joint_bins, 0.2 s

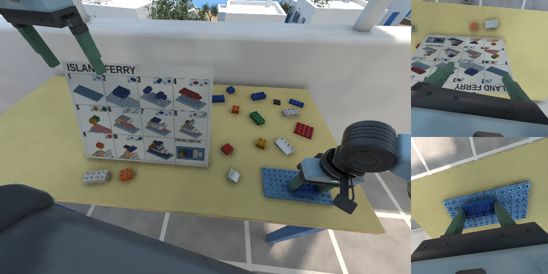R joints 125 50 -102 119 83 -79 62, 456 -216 30, 2 0 -100, -14 99 0, 62. L joints 159 63 -97 102 111 -110 42, 463 368 308, 1 0 -100, 0 100 0, 110. Torso joints 287. Base. Head 15 51. Camera 223 20 462, 61 16 -78, 26 -97 0

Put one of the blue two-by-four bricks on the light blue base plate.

128 128 128 127 128 128 127 122 128 128 128 128 128 128 128 255 128 128 128 128 128 128
